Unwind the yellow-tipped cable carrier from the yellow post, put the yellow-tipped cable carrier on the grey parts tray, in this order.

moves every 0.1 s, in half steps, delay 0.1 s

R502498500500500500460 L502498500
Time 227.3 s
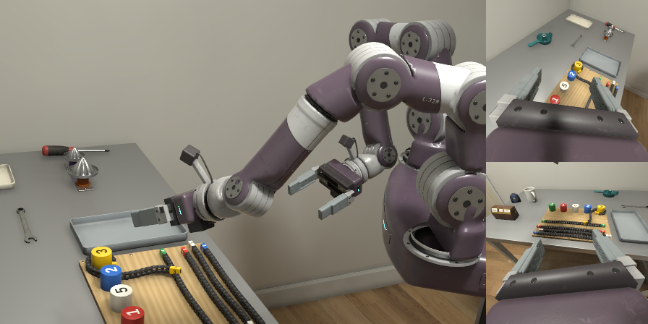C524 R551675606423532445438486577094e585592655 L476654538431548554564506577094e561574511

R485502496502500498460
R458506489505500493460
R430510483508502489482
R412512480510506486500
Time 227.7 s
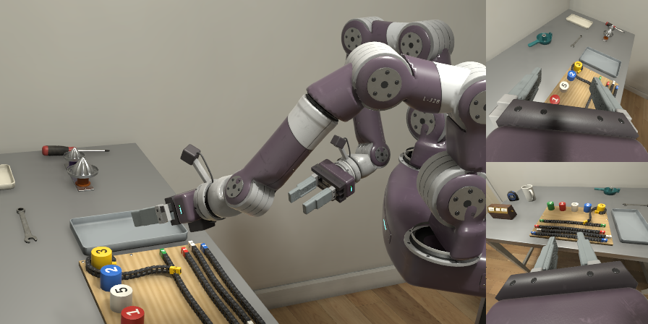C524 R545676604424536445438486577035e580590651 L476654539431548554563506577094e561574511

R405516477512510486500
R403520477514514488500
R405522479516518487500
R405522479516522489500
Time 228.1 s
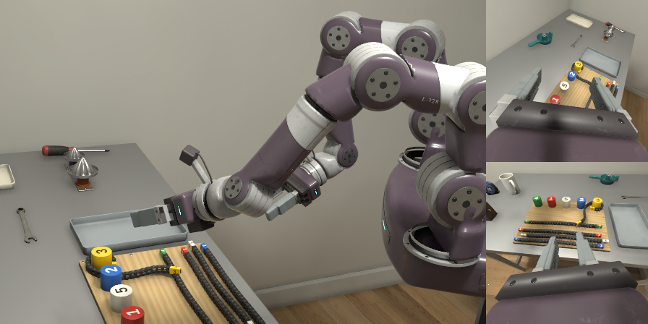C524 R525681600425548454442486580035e565585631 L476654538431548554563505577094e561574511

R405524479516524489500
R406526481516528489500
R408526481516530487500
R412526482514532488500
